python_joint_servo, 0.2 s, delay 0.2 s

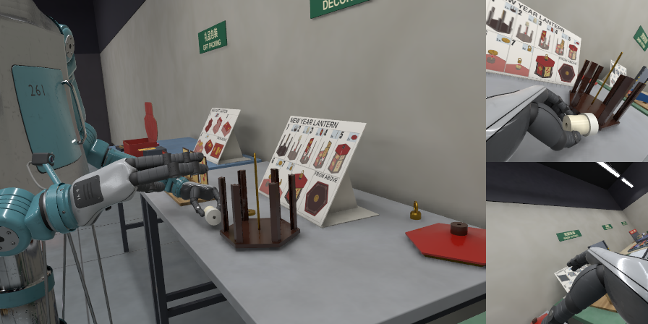R joints -32 14 0 125 32 10 44, 379 -224 265, 78 61 -13, 60 -68 43, 96, tips 15 -12 123, 21 106 124, 4 106 125. L joints -10 30 0 74 120 -41 -32, 388 296 40, 23 -86 -45, -97 -25 0, 28, tips 15 -24 124, 21 -66 125, 4 -67 125. Torso joints 458. Base. Camera 465 -773 385, 2 98 -19, 100 -4 -7
right.servo_j([-0.565, 0.241, -0.006, 2.187, 0.565, 0.168, 0.761])
right.gripper.move(0.096)
right.move_thumb(0.015, -0.012, 0.123)
right.move_index(0.021, 0.106, 0.124)
right.move_middle(0.004, 0.106, 0.125)
left.servo_j([-0.175, 0.525, 0.001, 1.292, 2.100, -0.708, -0.565])
left.gripper.move(0.028)
left.move_thumb(0.015, -0.024, 0.124)
left.move_index(0.021, -0.066, 0.125)
left.move_middle(0.004, -0.067, 0.125)
torso.move(0.458)
base.move(0.000, 0.000, 0.000)

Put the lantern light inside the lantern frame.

left.servo_j([-0.186, 0.537, 0.001, 1.320, 2.097, -0.698, -0.542])
left.gripper.move(0.013)
left.move_thumb(0.016, -0.042, 0.119)
left.move_index(0.020, -0.054, 0.122)
left.move_middle(0.004, -0.062, 0.123)
